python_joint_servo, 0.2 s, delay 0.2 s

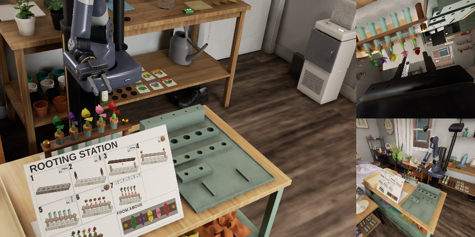R joints 40 24 131 -52 -51 21, 446 -150 197, 93 1 -37, -1 100 0, 40. Torso joints 477. Base. Camera 1667 -667 1019, -67 47 -58, 52 85 8
arm.servo_j([0.707, 0.414, 2.286, -0.914, -0.883, 0.373])
arm.gripper.move(0.040)
torso.move(0.477)
base.move(0.000, 0.000, 0.000)

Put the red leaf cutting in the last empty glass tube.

arm.servo_j([0.721, 0.387, 2.294, -0.943, -0.876, 0.399])
